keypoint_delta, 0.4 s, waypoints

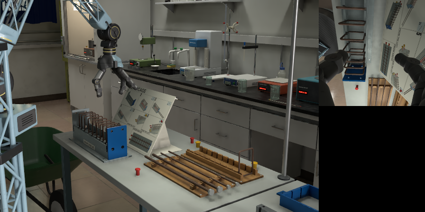R -233 354 1841, -1 100 2, 83 0 56, 89, tips 0 -57 176, 30 122 159, 0 55 178, -30 121 160. Base. Camera 621, 0 23 97, 100 0 0

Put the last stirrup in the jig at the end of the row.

R600484433496500496504500501t500500500i500504496m500500500r500504496 B500500500
